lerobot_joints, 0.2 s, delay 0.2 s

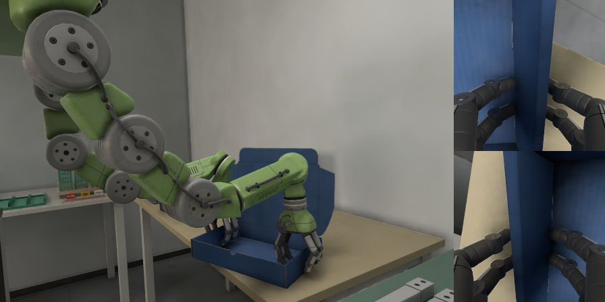R joints -7 32 0 69 132 126 30, 601 -155 22, 2 -6 -100, -36 93 -7, 43, tips 18 -27 147, 18 32 146, -18 32 147, -18 -21 146. L joints -10 3 37 64 127 134 71, 516 133 21, -3 6 -100, -36 93 7, 28, tips 18 21 145, 18 -23 145, -18 -23 145, -18 20 145. Torso joints 706. Base. Camera 58 -738 388, 49 87 -7, 87 -50 -4
{"right_j1.pos": -6.6, "right_j2.pos": 32.2, "right_j3.pos": 0.1, "right_j4.pos": 69.4, "right_j5.pos": 131.9, "right_j6.pos": 125.5, "right_j7.pos": 30.3, "right_grip.pos": 34, "right_thumb_x.pos": 18.3, "right_thumb_y.pos": -26.8, "right_thumb_z.pos": 146.5, "right_index_x.pos": 18.4, "right_index_y.pos": 32.4, "right_index_z.pos": 146.3, "right_middle_x.pos": -18.4, "right_middle_y.pos": 31.8, "right_middle_z.pos": 146.6, "right_ring_x.pos": -18.4, "right_ring_y.pos": -21.0, "right_ring_z.pos": 146.2, "left_j1.pos": -10.3, "left_j2.pos": 2.8, "left_j3.pos": 36.8, "left_j4.pos": 63.8, "left_j5.pos": 127.2, "left_j6.pos": 133.5, "left_j7.pos": 71.0, "left_grip.pos": 22, "left_thumb_x.pos": 18.3, "left_thumb_y.pos": 21.4, "left_thumb_z.pos": 145.1, "left_index_x.pos": 18.4, "left_index_y.pos": -22.6, "left_index_z.pos": 145.2, "left_middle_x.pos": -18.4, "left_middle_y.pos": -23.1, "left_middle_z.pos": 145.2, "left_ring_x.pos": -18.4, "left_ring_y.pos": 19.9, "left_ring_z.pos": 145.1, "t1.pos": 705.7, "forward.pos": 0.0, "left.pos": 0.0, "turn_left.pos": 0.0}

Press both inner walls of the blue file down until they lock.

{"right_j1.pos": -4.2, "right_j2.pos": 33.8, "right_j3.pos": -0.6, "right_j4.pos": 67.2, "right_j5.pos": 135.6, "right_j6.pos": 125.1, "right_j7.pos": 29.3, "right_grip.pos": 34, "right_thumb_x.pos": 18.3, "right_thumb_y.pos": -27.0, "right_thumb_z.pos": 146.5, "right_index_x.pos": 18.4, "right_index_y.pos": 33.1, "right_index_z.pos": 147.4, "right_middle_x.pos": -18.4, "right_middle_y.pos": 31.3, "right_middle_z.pos": 147.0, "right_ring_x.pos": -18.4, "right_ring_y.pos": -14.8, "right_ring_z.pos": 146.2, "left_j1.pos": -7.6, "left_j2.pos": 0.8, "left_j3.pos": 36.3, "left_j4.pos": 67.1, "left_j5.pos": 132.0, "left_j6.pos": 131.3, "left_j7.pos": 70.6, "left_grip.pos": 20, "left_thumb_x.pos": 18.3, "left_thumb_y.pos": 21.6, "left_thumb_z.pos": 145.5, "left_index_x.pos": 18.4, "left_index_y.pos": -19.1, "left_index_z.pos": 144.6, "left_middle_x.pos": -18.4, "left_middle_y.pos": -20.5, "left_middle_z.pos": 144.6, "left_ring_x.pos": -18.4, "left_ring_y.pos": 18.3, "left_ring_z.pos": 144.8, "t1.pos": 705.6, "forward.pos": 0.0, "left.pos": 0.0, "turn_left.pos": 0.0}
